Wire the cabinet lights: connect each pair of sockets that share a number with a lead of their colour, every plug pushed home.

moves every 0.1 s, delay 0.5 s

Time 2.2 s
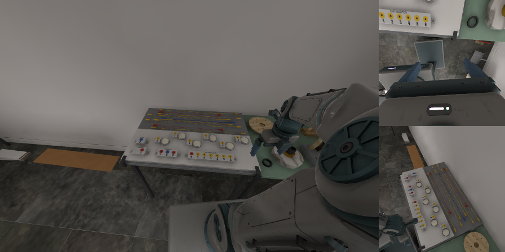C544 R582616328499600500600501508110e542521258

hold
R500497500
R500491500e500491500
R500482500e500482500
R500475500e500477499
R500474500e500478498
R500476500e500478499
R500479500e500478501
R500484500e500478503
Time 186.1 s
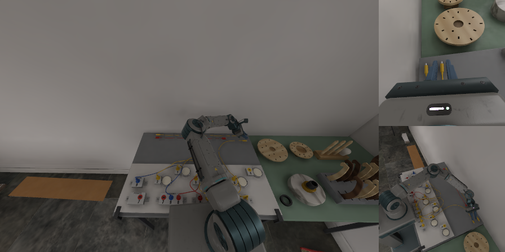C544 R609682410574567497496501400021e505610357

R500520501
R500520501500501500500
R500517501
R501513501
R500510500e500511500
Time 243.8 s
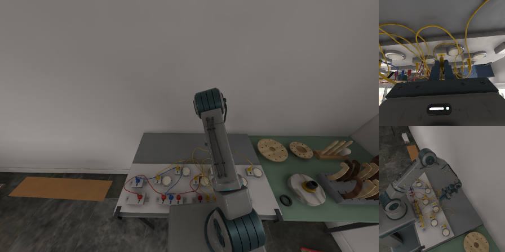C544 R538676356499574433600500499011e518563344

R499508493
R500507497
R500507499
R500508500
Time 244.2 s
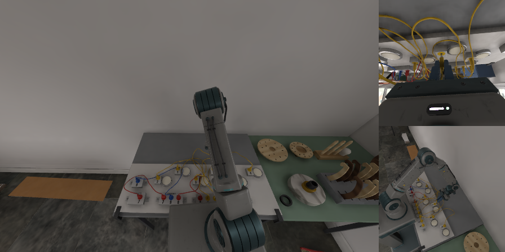C544 R538678349499574433600500499011e517561342

R500509500
R500511500
R500511500
R499511500
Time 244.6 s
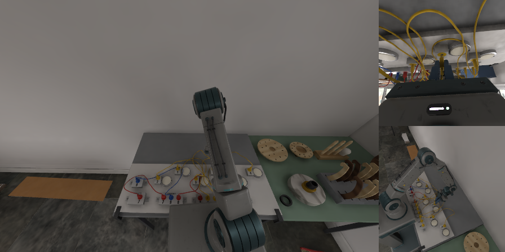C544 R538681346499574433600500499011e517563343

R499511500
hold
hold
R499504500
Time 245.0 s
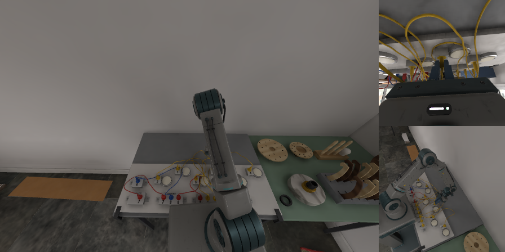C544 R538683346499573432600500499011e517565345

R499500500
R499499500
hold
hold
R499499500500501500510
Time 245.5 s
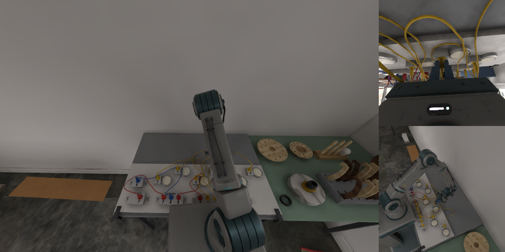C544 R538684346499573431600500499011e517565345

hold
hold
hold
R501498503
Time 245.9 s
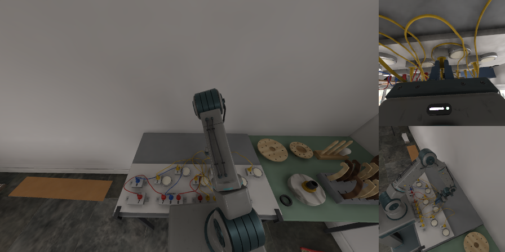C544 R538684346500574433600500499011e517564344

R501495506
R501488510e498497497
R500481514e498494495
R500474516e500490493
